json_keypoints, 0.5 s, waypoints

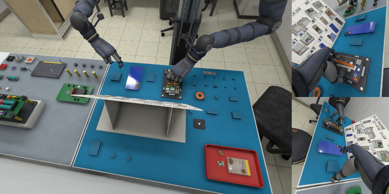R 353 -332 113, 0 1 -100, 29 96 1, 94, tips 15 -8 124, 24 101 126, 6 102 125, -10 40 66, -21 39 60. L 325 -1 37, -4 -10 -99, -78 62 -3, 25, tips 16 -19 106, 16 -75 108, 6 -44 74, -10 -41 66, -21 -39 59. Base. Camera 803 6 649, -46 -18 -87, -27 96 -5
{"right": {"points": [352.4, -332.3, 233.1, 335.6, -386.2, 112.7, 369.4, -276.8, 113.4], "thumb": [14.6, -8.1, 124.2], "index": [23.8, 101.0, 125.6], "middle": [6.1, 101.7, 125.5], "ring": [-9.8, 40.5, 66.0], "little": [-21.5, 38.7, 59.7]}, "left": {"points": [330.8, 10.7, 155.9, 307.8, 12.9, 36.0, 343.1, -15.0, 37.2], "thumb": [16.2, -19.2, 106.3], "index": [16.3, -74.7, 107.6], "middle": [5.9, -43.7, 73.7], "ring": [-9.7, -40.8, 65.9], "little": [-21.0, -39.4, 59.4]}, "base": [0.0, 0.0, 0.000]}

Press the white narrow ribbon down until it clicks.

{"right": {"points": [352.5, -332.4, 233.0, 335.7, -386.3, 112.6, 369.5, -276.8, 113.4], "thumb": [14.6, -8.7, 124.0], "index": [23.8, 101.1, 125.8], "ring": [-9.8, 40.5, 66.2], "little": [-21.3, 38.7, 59.7]}, "left": {"points": [326.7, 10.9, 157.7, 303.1, 6.9, 38.0, 346.1, -6.6, 38.4], "thumb": [16.1, -18.8, 106.3], "index": [16.2, -74.8, 107.5], "middle": [5.9, -43.8, 73.4], "ring": [-9.8, -40.8, 65.5], "little": [-20.7, -39.4, 59.5]}}
